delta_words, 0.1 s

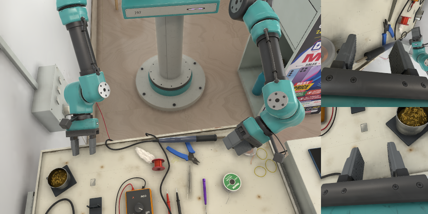R -283 765 305, 6 49 -87, -100 0 -6, 44. L 200 753 308, -74 59 -32, -62 -78 -1, 60. Camera 809, -4 85 52, 100 4 0

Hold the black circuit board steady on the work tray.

R right 2 up 3 near 5 tipaway 0 close 19 L right 0
